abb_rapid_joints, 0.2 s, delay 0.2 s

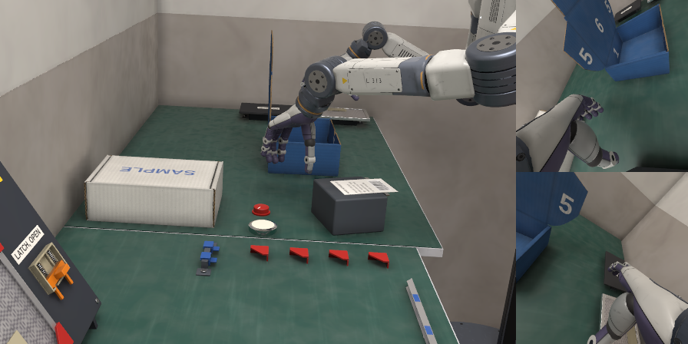R joints -10 24 16 123 22 -77 15, 447 -379 103, 6 4 -100, 97 -25 5, 96, tips 15 -34 109, 21 127 109, 4 128 110, -12 129 106, -31 123 85. L joints 55 53 -73 93 77 -47 -15, 562 218 91, -2 4 -100, -64 77 4, 79, tips 15 0 124, 21 -94 125, 4 -93 126, -12 -94 122, -27 -95 107. Torso joints 772. Camera 615 1524 520, 2 -94 -33, -100 -3 5
T_ROB_R: MoveAbsJ [-9.8,24.0,16.0,122.8,21.6,-77.2,15.2], vmax, fine, tool0;
T_ROB_R: g_MoveTo 96.0;
T_ROB_R: Set_thumb [15.4,-33.8,108.7];
T_ROB_R: Set_index [21.0,127.4,109.2];
T_ROB_R: Set_middle [4.1,128.0,110.4];
T_ROB_R: Set_ring [-12.4,128.7,106.4];
T_ROB_R: Set_little [-30.6,123.1,85.1];
T_ROB_L: MoveAbsJ [55.4,52.7,-72.8,93.3,76.6,-46.5,-15.0], vmax, fine, tool0;
T_ROB_L: g_MoveTo 78.5;
T_ROB_L: Set_thumb [14.8,0.1,124.1];
T_ROB_L: Set_index [20.9,-93.6,125.4];
T_ROB_L: Set_middle [3.6,-93.3,125.6];
T_ROB_L: Set_ring [-12.4,-93.9,121.6];
T_ROB_L: Set_little [-27.5,-95.2,106.9];
Set_torso [772.2];

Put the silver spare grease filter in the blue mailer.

T_ROB_R: MoveAbsJ [-6.8,15.3,17.7,122.2,-1.2,-86.2,33.1], vmax, fine, tool0;
T_ROB_R: Set_thumb [15.3,-33.9,107.7];
T_ROB_R: Set_index [21.1,126.5,109.4];
T_ROB_R: Set_middle [4.1,128.2,109.8];
T_ROB_R: Set_ring [-12.3,128.4,106.5];
T_ROB_R: Set_little [-30.6,123.0,85.2];
T_ROB_L: MoveAbsJ [53.5,56.5,-71.6,90.0,72.8,-41.9,-5.6], vmax, fine, tool0;
T_ROB_L: Set_thumb [14.8,0.6,124.1];
T_ROB_L: Set_index [20.9,-93.0,125.5];
T_ROB_L: Set_middle [3.6,-93.5,125.6];
T_ROB_L: Set_ring [-12.3,-94.0,121.6];
T_ROB_L: Set_little [-27.6,-95.3,106.9];
